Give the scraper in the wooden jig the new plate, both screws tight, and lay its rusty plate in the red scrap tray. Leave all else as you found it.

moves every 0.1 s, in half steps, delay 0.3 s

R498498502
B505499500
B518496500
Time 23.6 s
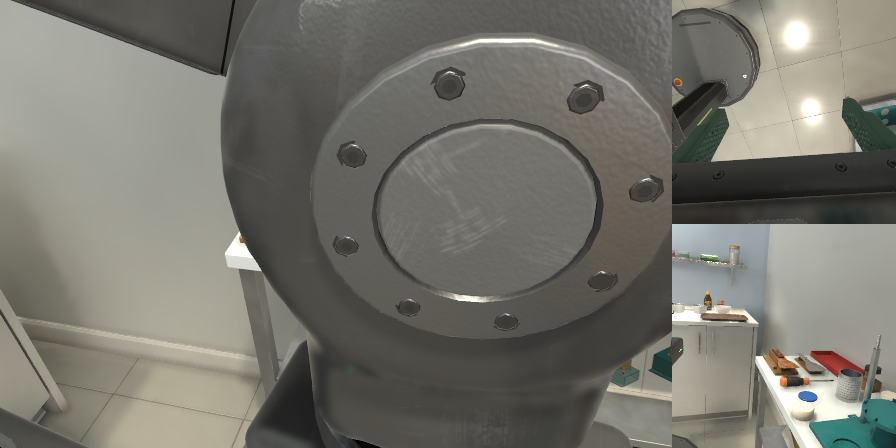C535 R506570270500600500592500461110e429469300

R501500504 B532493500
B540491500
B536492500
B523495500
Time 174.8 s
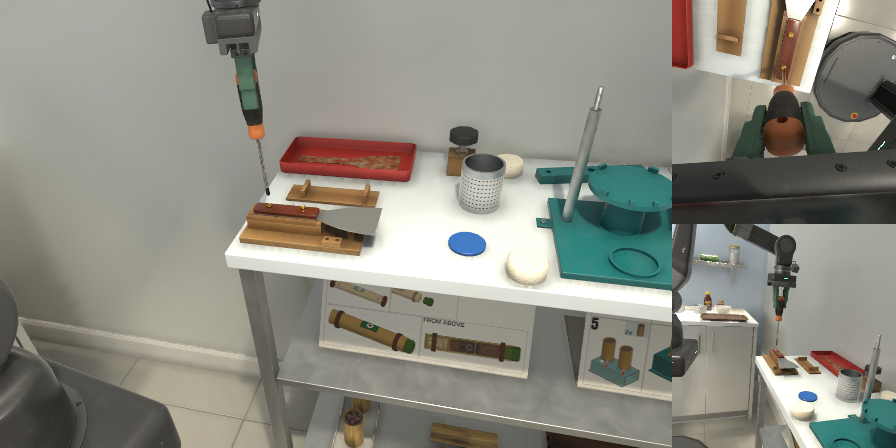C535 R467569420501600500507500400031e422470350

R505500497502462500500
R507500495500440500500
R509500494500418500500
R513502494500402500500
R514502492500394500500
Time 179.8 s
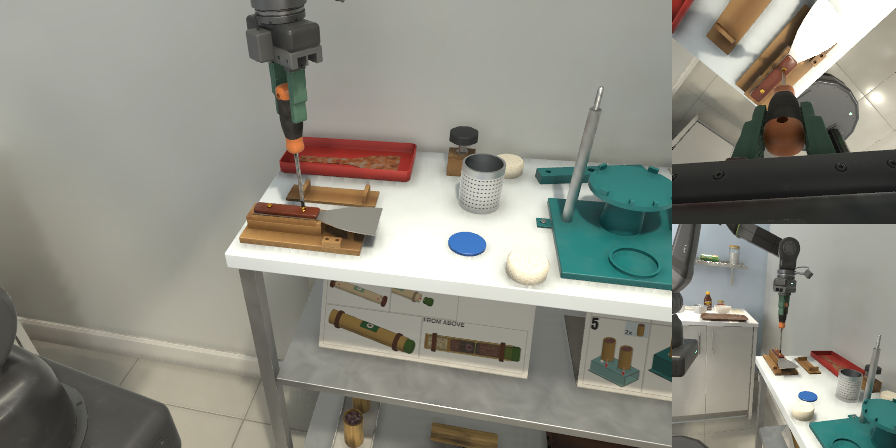C535 R481573416501600500549500413031e428472353

R500502500500610500500
R500502502500610500500
R500502500500612500500
R502502500500612500500
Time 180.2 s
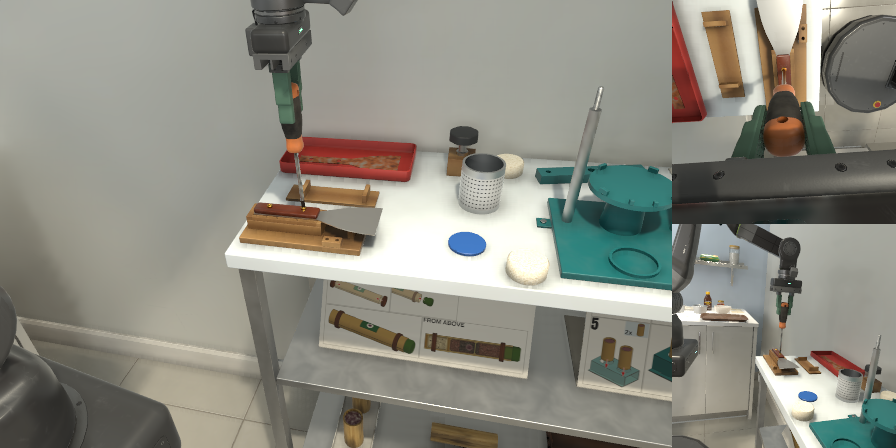C535 R481573417500600500469500405031e428472354

R502502498500612500500
R500502498500610500500
R501502496500604500500
R500502498500566500500
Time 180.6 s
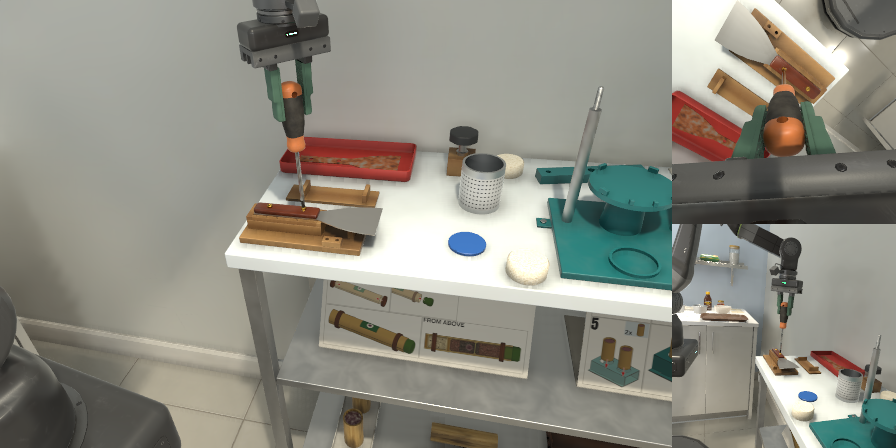C535 R482573417500600500409500460031e429472355

hold
R498502498
hold
R498500498500498500500
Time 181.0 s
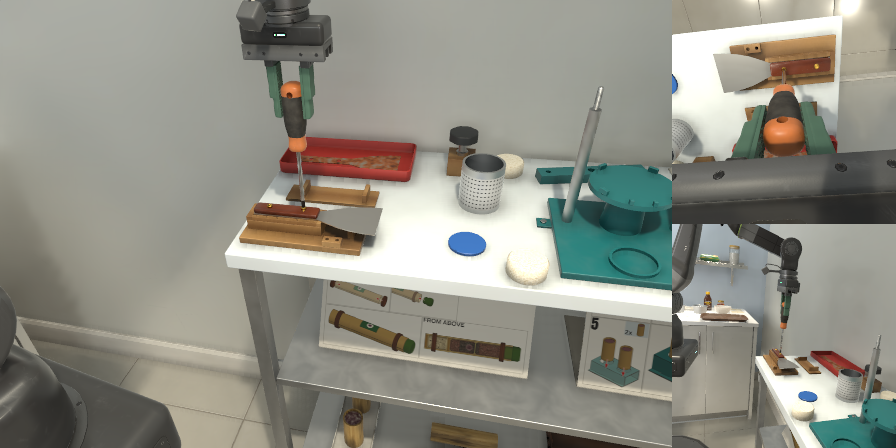C535 R482573417500600500404500528031e429472355

R498492498500488500500
R498484498500472500500
R496486497500450500500
R496494499500430500500
R496498499500408500500
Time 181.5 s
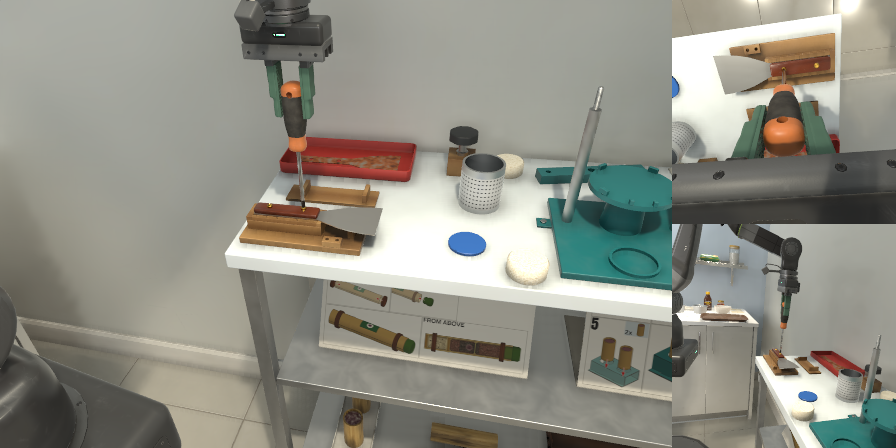C535 R482573417500600500403500526031e429472355

R496498497500392500500
R496498497500386500500
R496498497500386500500
R497498495500386500500
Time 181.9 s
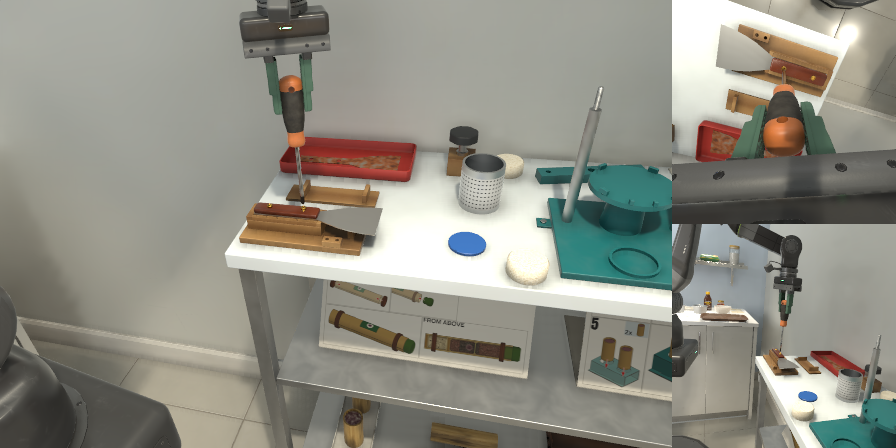C535 R482571417500600500403500475031e428472354

R497498495500384500500
R499498496500384500500
R499498496500384500500
R499498496500384500500
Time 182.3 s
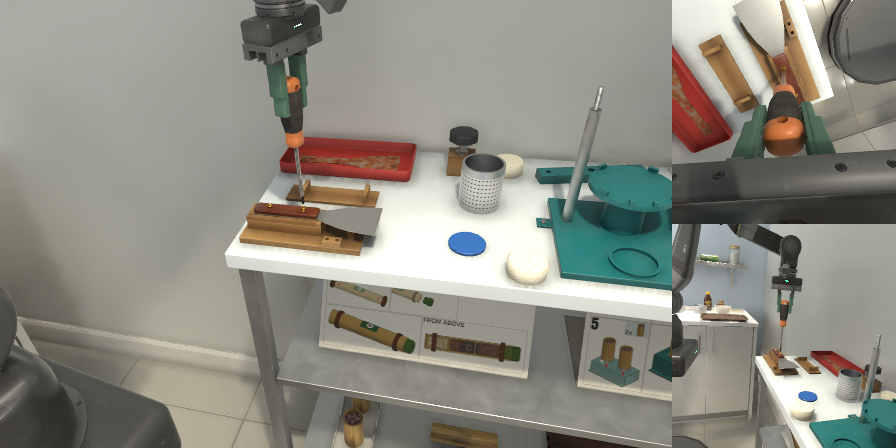C535 R481571417500600500455500410031e428472353

R499498496500384500500
R501500496500384500500
R501500496500384500500
R501498496500384500500
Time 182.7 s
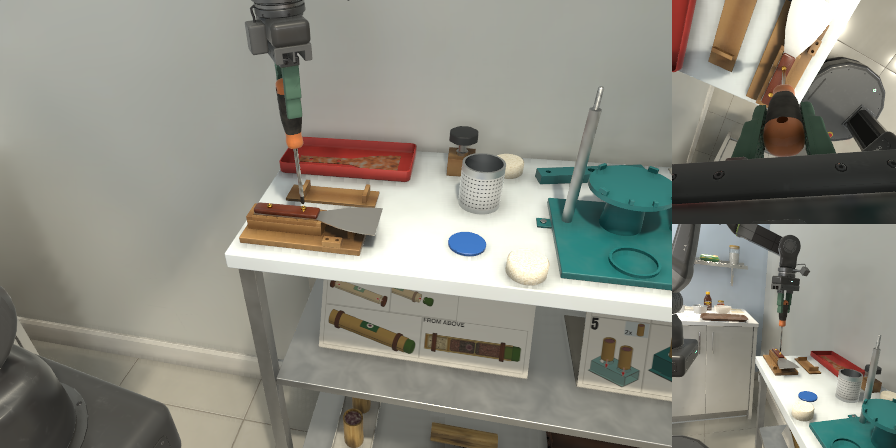C535 R481571416500600500540500408031e428471353

R501498496500384500500
R502498498500384500500
R502498498500384500500
R502498500500386500500
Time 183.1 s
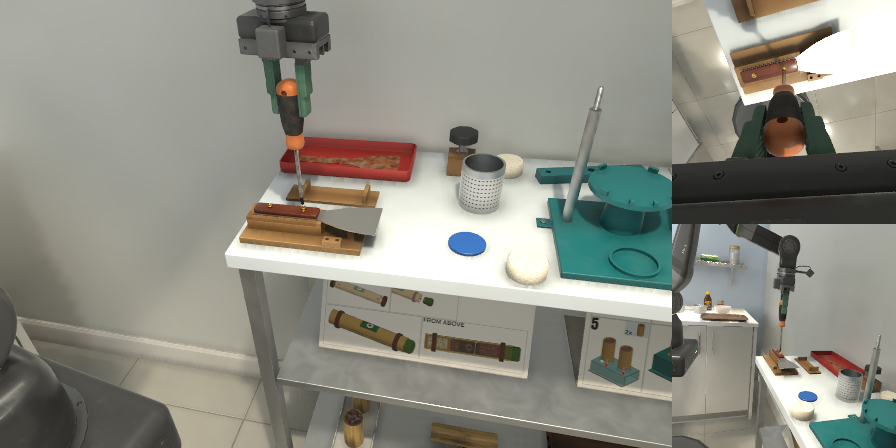C535 R482572416500600500596500472031e428471353

R500498500500386498500
R500500500500384498500
R500500500500392500500
R500498500500432500500
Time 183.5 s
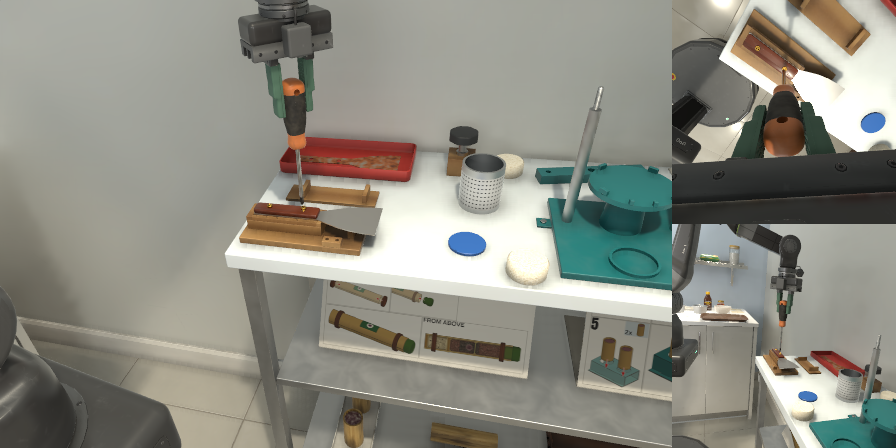C535 R482572416499600500583501555031e428472353

R498498498500476500500
R498498498500496500500
hold
hold
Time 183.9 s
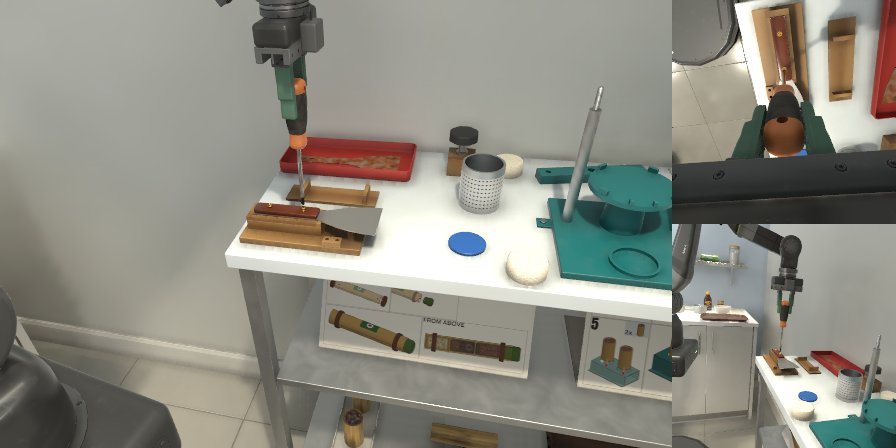C535 R483572416500600500526500597031e428472354

R498502498
R498506498
R498508498
R498508498500508500500
